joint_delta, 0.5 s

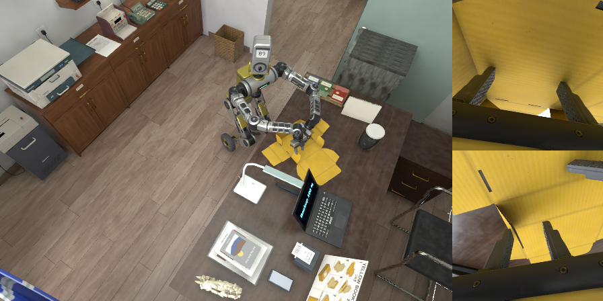R joints 91 13 -83 56 75 -80 46, 637 -77 834, 34 6 -94, 3 100 7, 45. L joints 79 22 -77 70 100 -74 -49, 538 18 778, -2 -51 -86, 100 -3 0, 94. Torso joints 232. Base. Camera 1158 -1086 2540, -42 29 -86, 58 82 0

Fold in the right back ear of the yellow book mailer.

R467431494442472532516499 L491497492497491508497500 B500500500
